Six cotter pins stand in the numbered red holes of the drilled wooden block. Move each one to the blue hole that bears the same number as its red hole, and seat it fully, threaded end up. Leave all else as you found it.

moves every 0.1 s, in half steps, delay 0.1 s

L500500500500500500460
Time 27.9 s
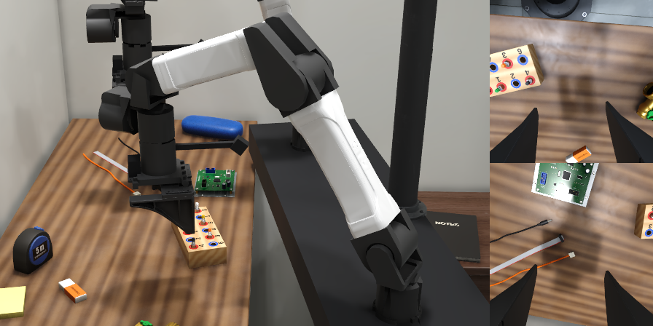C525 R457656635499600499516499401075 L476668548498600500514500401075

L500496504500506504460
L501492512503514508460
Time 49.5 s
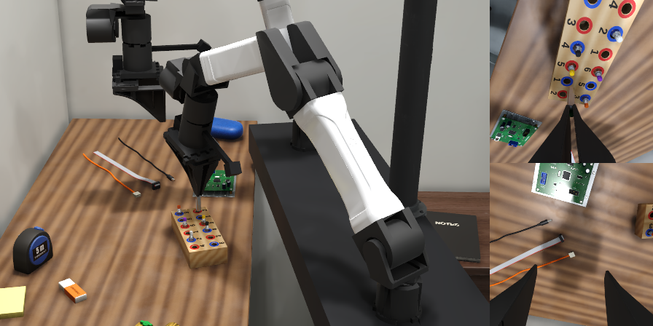C525 R457656635499600499516499401075 L478677594479594528420500440005

L506524506
L508520501
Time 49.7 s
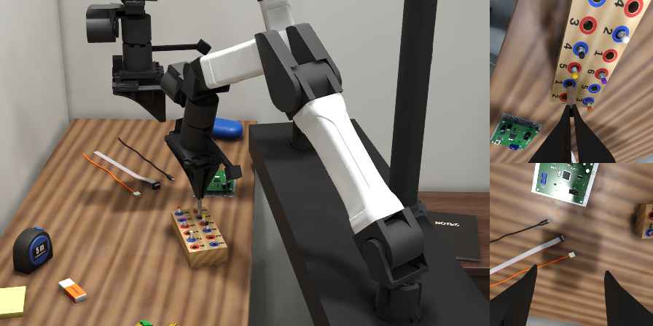C525 R457656635499600499516499401075 L478678595479593529420500441005

L508518499
hold
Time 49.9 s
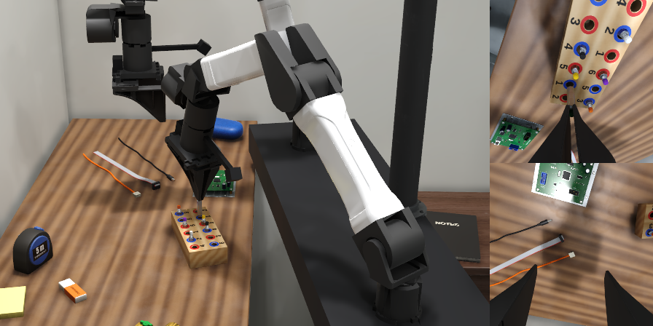C525 R457656635499600499516499401075 L479679595478593530420500441005

hold
L504524496496502496500
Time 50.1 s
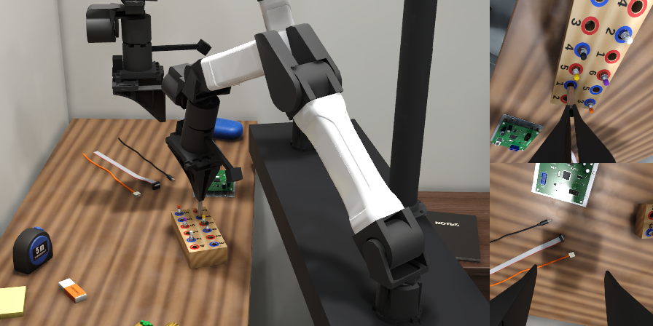C525 R457656635499600499516499401075 L479679595479593529419500441005

L504534494494502496500
L506544496496504498500
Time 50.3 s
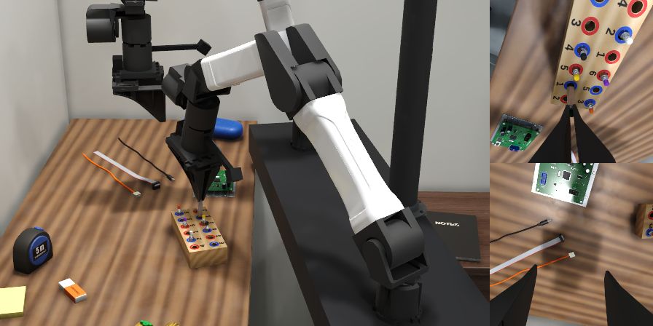C525 R457656635499600499516499401075 L478680594479593529420500441005

L504550494498502500500
L506550496
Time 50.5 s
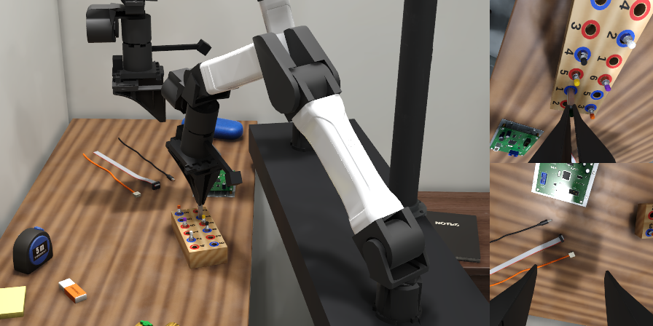C525 R457656635499600499516499401075 L478682594479594529419500441005

L504542494498500498500
hold
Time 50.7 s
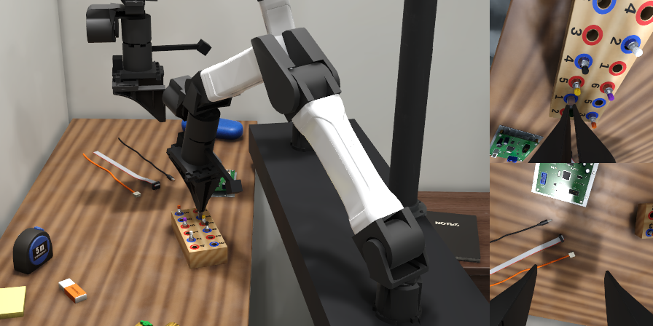C525 R457656635499600499516499401075 L479686595479593529419500441005

L508522495498500498500
hold
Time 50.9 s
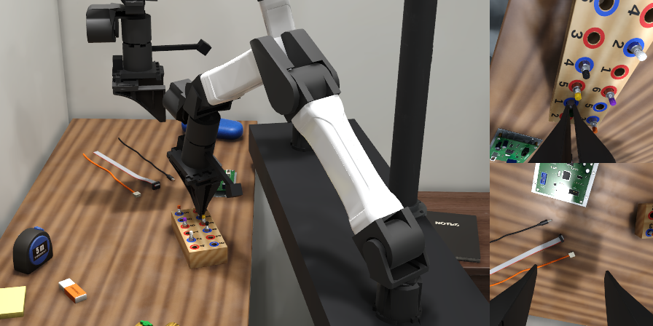C525 R457656635499600499516499401075 L479686595479593530419500441005

hold
L506524494498500498517
hold
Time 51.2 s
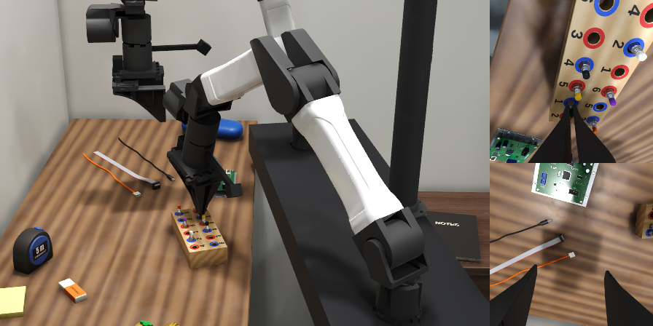C525 R457656635499600499516499401075 L479687595479593530419500441006

hold
L502514498
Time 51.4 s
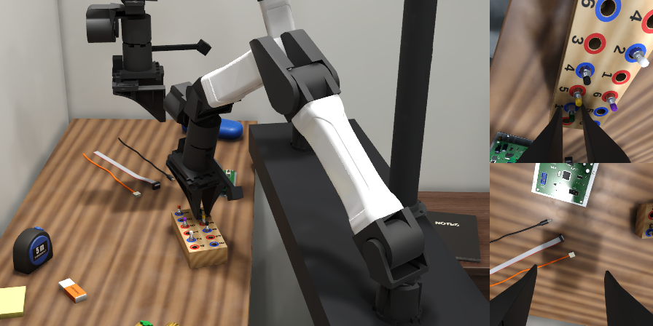C525 R457656635499600499516499401075 L479688594479593529419500441022

L500506500
L498474506500500500500
L495440508502500502500
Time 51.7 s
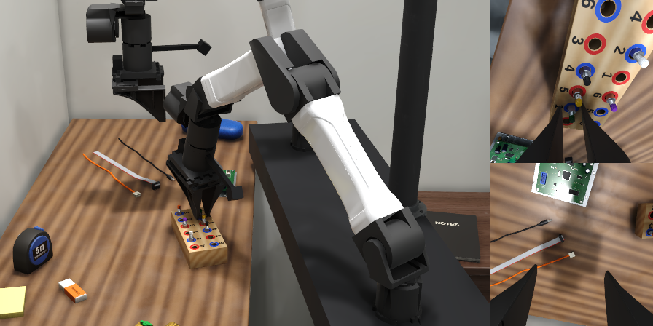C525 R457656635499600499516499401075 L479687594479593529419500441022

L492440495506498504500
L497458478508498505500
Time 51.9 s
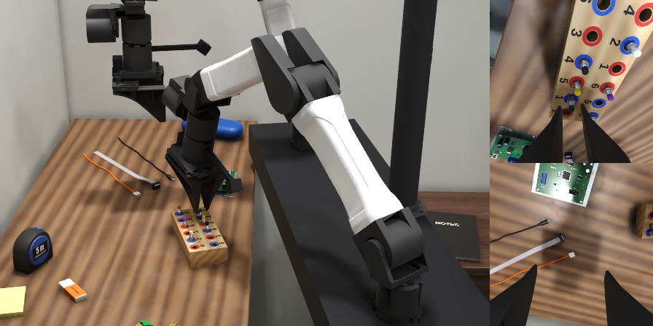C525 R457656635499600499516499401075 L478683594479593529419500441022

L500476472506496506500
L500492476
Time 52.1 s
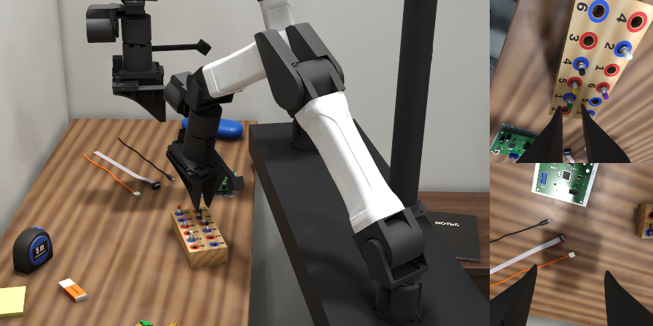C525 R457656635499600499516499401075 L479682591478593529420500440022

L501520484502498502500
L501540486498498498500
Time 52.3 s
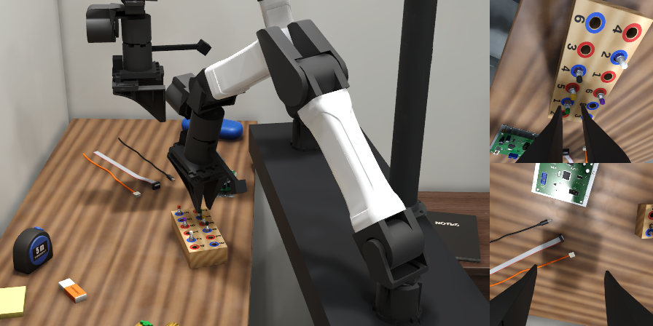C525 R457656635499600499516499401075 L480683589477593530420500440022

L497534490498498498500
L495528492
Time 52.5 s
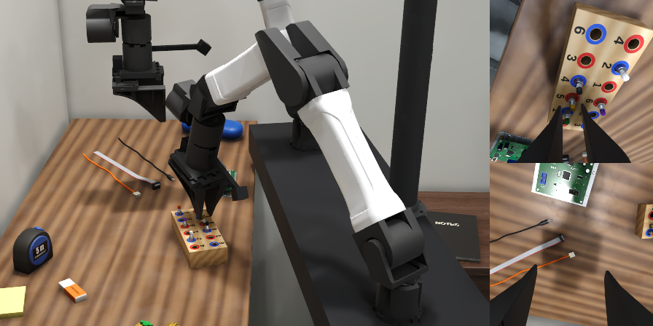C525 R457656635499600499516499401075 L480685588478593530420500440022

hold
hold
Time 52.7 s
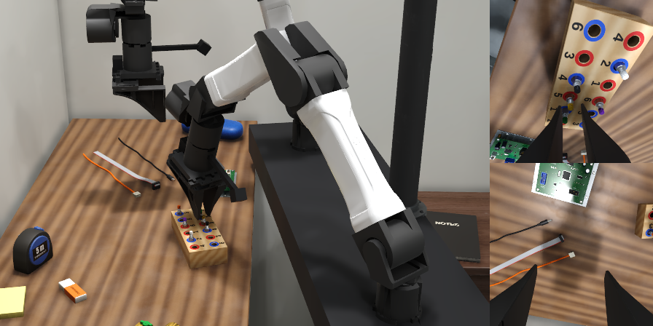C525 R457656635499600499516499401075 L479686589477592530420500440022

hold
L502510496498498498479
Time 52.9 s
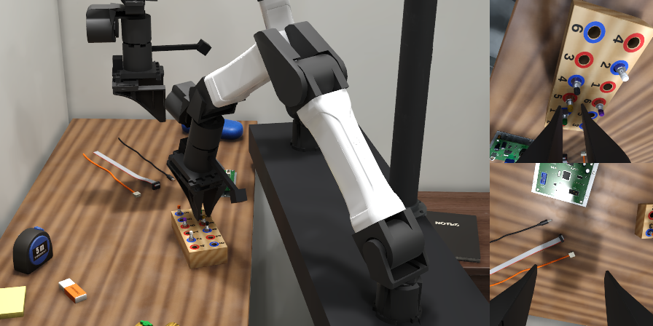C525 R457656635499600499516499401075 L479686589477592530420500440022

L502502500500496498500
L500500498502494498500
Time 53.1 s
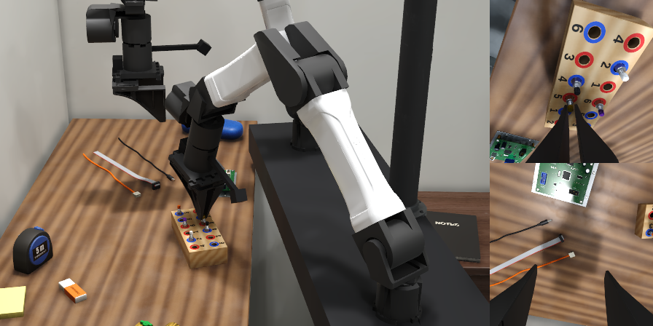C525 R457656635499600499516499401075 L480686589477592530421500439005

L498498498
L498482502502500500500
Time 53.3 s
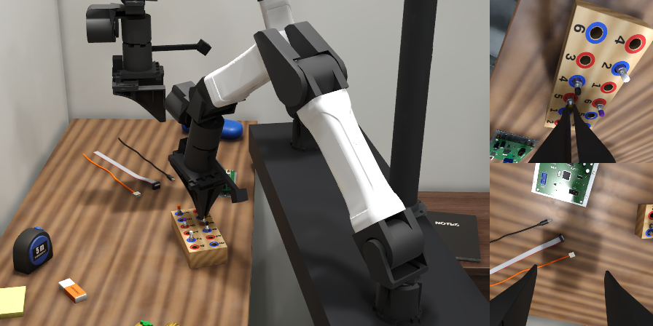C525 R457656635499600499516499401075 L479686589477592530421501438005

L496464504502500502500
L496442504
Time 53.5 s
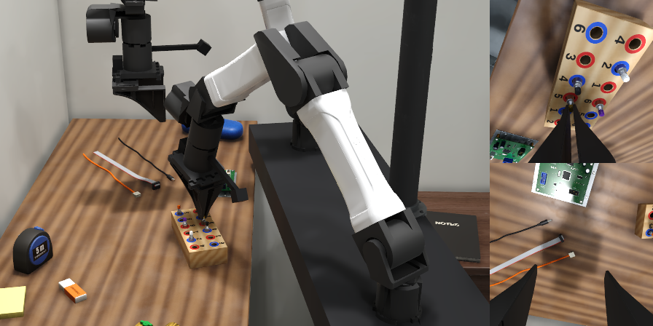C525 R457656635499600499516499401075 L479685589477592530421501438005

L494426502
L490424503
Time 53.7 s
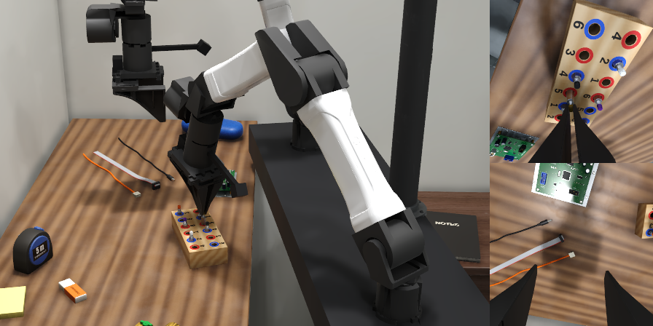C525 R457656635499600499516499401075 L479682589477593530421500438005

L484434503504498504500
L468462506500498502500
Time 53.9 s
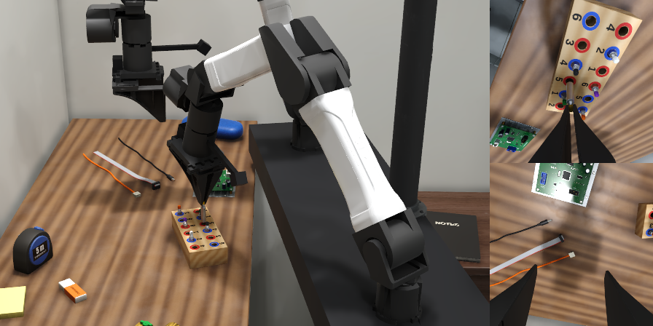C525 R457656635499600499516499401075 L479677589477593530421500438005

L454488509498496498500
L449508519
